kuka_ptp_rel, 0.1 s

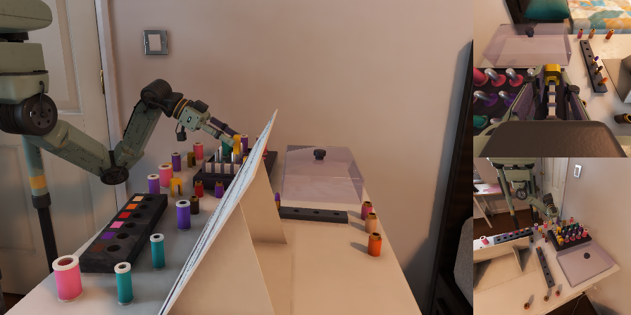R joints -82 47 58 136 -45 -84 -20, 728 162 142, 87 -1 -50, -2 -100 0, 28. Torso joints 591. Base. Camera 925 -797 377, -18 94 -28, 98 18 -1

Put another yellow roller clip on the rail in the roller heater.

PTP_REL {A1 -0.52, A2 -1.03, A3 0.76, A4 0.10, A5 0.69, A6 0.39, A7 0.69}
GRIP(18.6)
